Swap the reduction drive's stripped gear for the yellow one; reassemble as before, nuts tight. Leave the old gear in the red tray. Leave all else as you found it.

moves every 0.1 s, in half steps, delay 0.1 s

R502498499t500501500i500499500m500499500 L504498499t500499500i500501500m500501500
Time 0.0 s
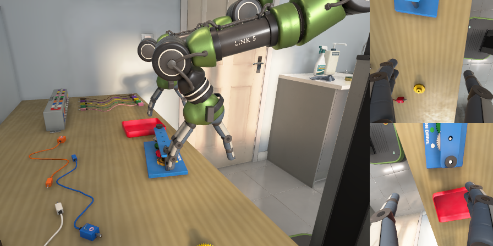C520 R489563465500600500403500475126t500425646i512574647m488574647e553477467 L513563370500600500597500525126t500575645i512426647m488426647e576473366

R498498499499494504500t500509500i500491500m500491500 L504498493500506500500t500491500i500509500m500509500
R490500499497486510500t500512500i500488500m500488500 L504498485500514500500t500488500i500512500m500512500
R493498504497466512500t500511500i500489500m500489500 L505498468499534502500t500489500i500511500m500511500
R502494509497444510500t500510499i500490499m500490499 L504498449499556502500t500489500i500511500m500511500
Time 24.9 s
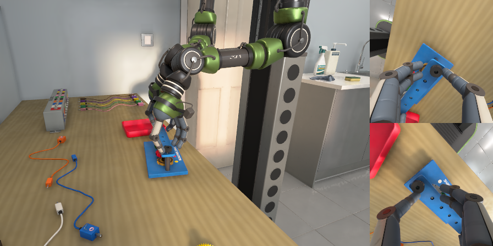C520 R486569442504600498593495464038t500469646i512525647m488524646e524494518 L494570402503600504426505433037t500530646i512476646m488476646e584497444

R545496521t500505499 L540496510t500495499
R531498537t500501499 L540494523t500494499
R511500547t500499500 L534494536t500493499
R490502546 L522494548t500493498
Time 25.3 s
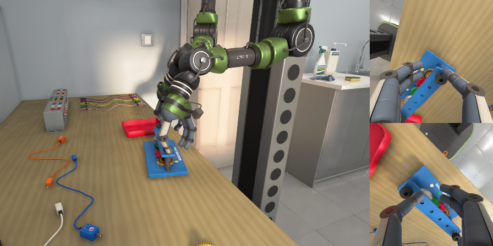C520 R493569445504600498593495463031t500476645i512525647m488524646e526495523 L500569402503600504427505432036t500528646i512476646m488476646e589496447

R473504538 L504496553
R464504525 L482498544t500499500
R461504513 L466500531t500502501
R461502499t500495501 L457502511
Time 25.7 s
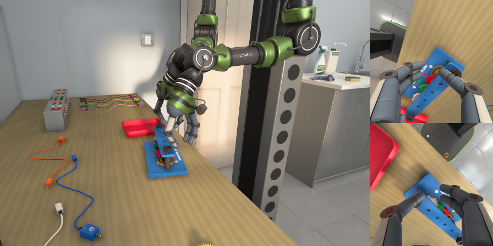C520 R490569451505600498593495463028t500480644i512525647m488524646e526496526 L501569410503600503426505432030t500523645i512476646m488476646e591495446

R464500488t500493502 L455504492t500502500
R471498473t500492502 L462506478
R477496463 L472504470
R491498463 L486502465
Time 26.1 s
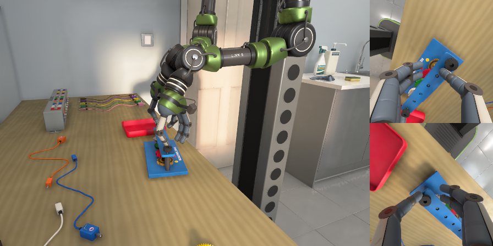C520 R484570450505600498593495463037t500470646i512525647m488524646e525495523 L494569409504600503426505433030t500523645i512476646m488476646e585496444

R503498464t500502500 L500502462t500504501
R517498468t500503499 L514500465
R528496473t500504499 L525500470
R538494480t500505499 L532500479
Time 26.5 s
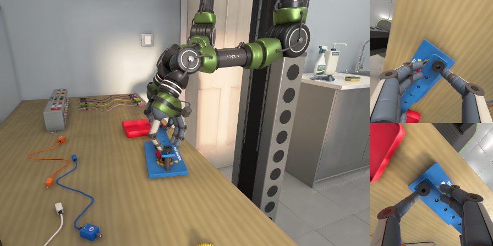C520 R484570444504600498593495463038t500470646i512525647m488524646e524494519 L492570403503600504426505433036t500528646i512476646m488476646e583497444

R546494491t500506499 L536500488
R548494507t500506499 L539498501t500496500
R544496525t500504499 L541496512t500495499
R527498541t500501500 L538494527t500494499
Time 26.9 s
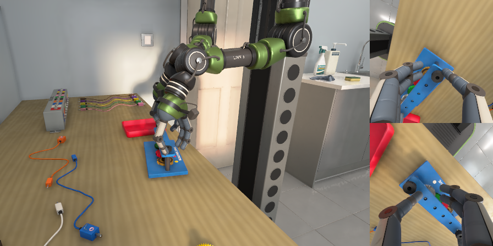C520 R491569442504600498593495464032t500475645i512525647m488524646e525494520 L497570401503600504426505432037t500530646i512476646m488476646e587496446

R508500550t500499500 L533492538t500493499
R486502544 L519494549t500493499
R471504535 L501494551
R463504523 L480498544t500500499
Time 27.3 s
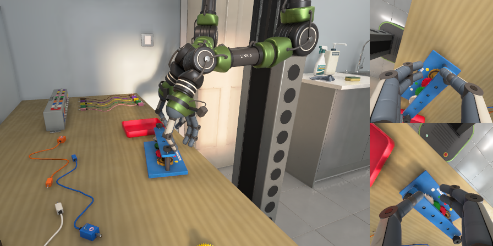C520 R492569449504600498593495463032t500475645i512525647m488524646e527496526 L502569406503600503427505432031t500523645i512476646m488476646e592495447

R460504510 L462500529t500502500
R461502498t500494502 L456504508t500503500
R465500486500504500500t500493502 L456506491
R468498483498526499500t500493502 L467506480
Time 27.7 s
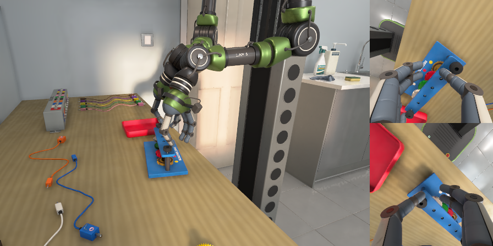C520 R487570452505600499593495463030t500477645i512525647m488524646e525495526 L497569410503600503426505432032t500525645i512476646m488476646e588496445

R474496484498550499500t500496501 L479504479
R484498492500548500500 L491502482t500502501
Rt500501500 Lt500503501
Rt500503499
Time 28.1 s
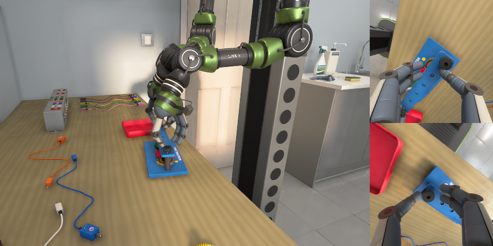C520 R483570449505600497584494447036t500471646i512525647m488524646e523494521 L493570408504600504426505433031t500524645i512476646m488476646e585497444

Lt500503501
R503498503500502500500
hold
hold
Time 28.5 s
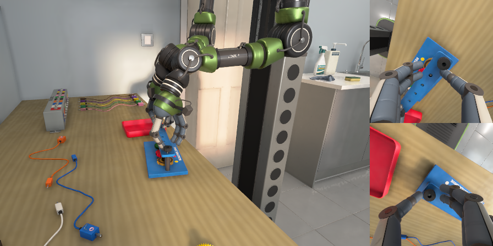C520 R482569449504600497581495442033t500474645i512525647m488524646e523494520 L493570408503600504426505433033t500526646i512476646m488476646e584497444

R496498500500528500500 L503500493
R490498502500552500500 L501500487
R490496502499552502500 L504500478
L505500471498502499500t500501500
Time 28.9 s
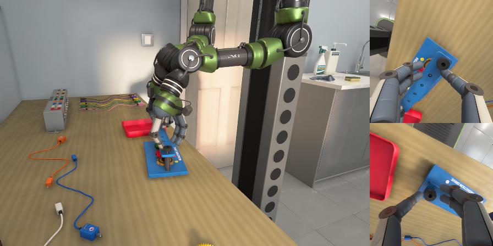C520 R482569449504600496574494433033t500474645i512525647m488524646e522494518 L492570407503600504426505433034t500526646i512476646m488476646e584497444

L503498466498518499500
L495496467500534500500t500499500
R501498503500502500500 L494494475500534500500t500498499
hold
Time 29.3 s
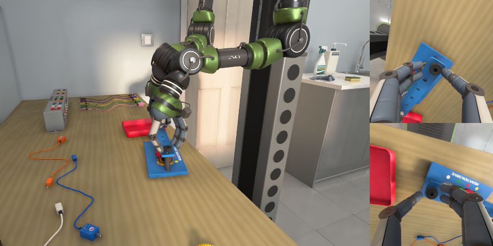C520 R481569449503600496564495423033t500474645i512525647m488524646e521493517 L492570402504600503422505438035t500528646i512476646m488476646e582497444

R499500502 Lt500498500
Lt500499500
hold
hold
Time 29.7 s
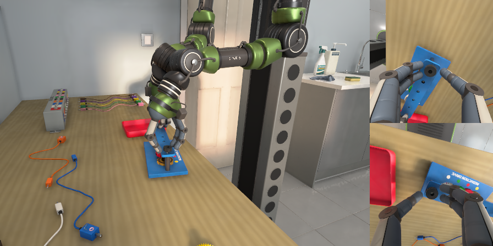C520 R481569449503600496564495423033t500474645i512525647m488524646e521493517 L491569400504600503416505446033t500526645i512476646m488476646e581497444

hold
hold
R501498503 L501500503
L500500504
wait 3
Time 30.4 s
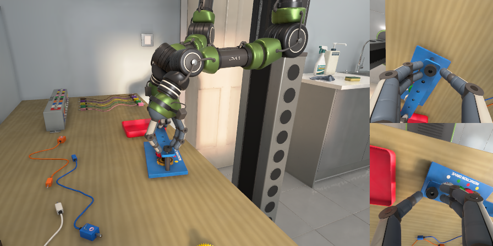C520 R481569449503600496564495423033t500474645i512525647m488524646e521493517 L491569400504600503416505446033t500526645i512476646m488476646e581497444

R501500503500472500500 L501498503500490500500
R502500501500444500500 L504498502500482500500
R502500501500420500500 L504496502500474500500
R505500504500416500500 L504496502500472500500
R517500517500436500500 L502498501500478500500
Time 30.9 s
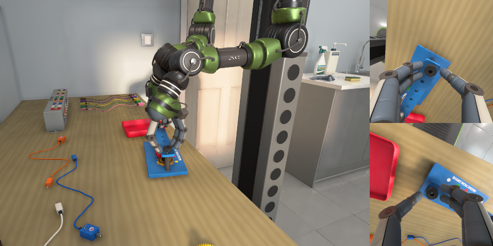C520 R481569449504600497579494439033t500474645i512525647m488524646e522494519 L491569400504600503420505440033t500526645i512476646m488476646e581497444

R529502527500462500500
R530502516
R520502496 L501498503
R506500478
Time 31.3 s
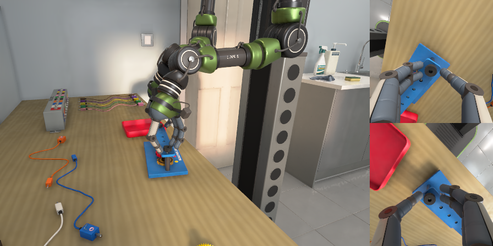C520 R484570452505600498593494463033t500474645i512525647m488524646e525496526 L491569400504600504426505433033t500526645i512476646m488476646e581497443

R495500473
R492498470
R495498467
R505498465t500505499
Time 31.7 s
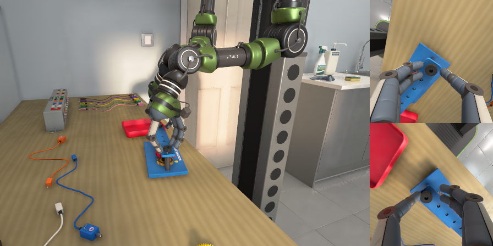C520 R483570448505600498593495463037t500471646i512525647m488524646e524495522 L491569401504600504426505433033t500526645i512476646m488476646e581497443

R517498468t500506499
R529496471t500507499
R538494480t500508499
R545494492500500500500t500509498
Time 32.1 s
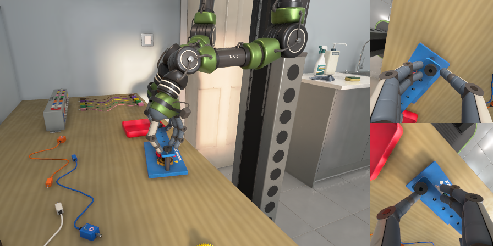C520 R484570443505600498593495464038t500470646i512525647m488524646e524494519 L491569400504600504426505433033t500526645i512476646m488476646e581497443

R550494506t500508498
R543494522t500503499
R531498537t500498501
R509500546t500496501
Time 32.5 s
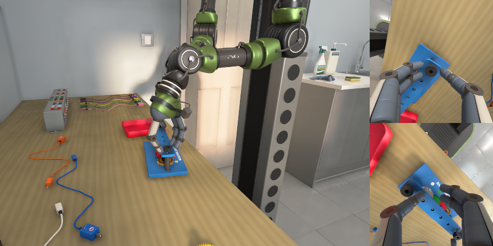C520 R492569443505600498593495464029t500479644i512525647m488524646e526495521 L492569400504600504426505433033t500526645i512476646m488476646e581497443

R490502546
R474504537
R467506524
R464504512
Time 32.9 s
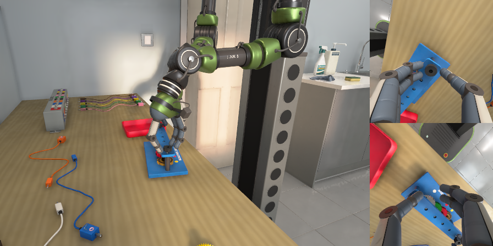C520 R491569450505600498593494464030t500477645i512525647m488524646e527496527 L491569401504600504426505433033t500526645i512476646m488476646e581497443

R463502503t500496501
R465500490t500494501
R470500479t500494502
R478498468t500495501
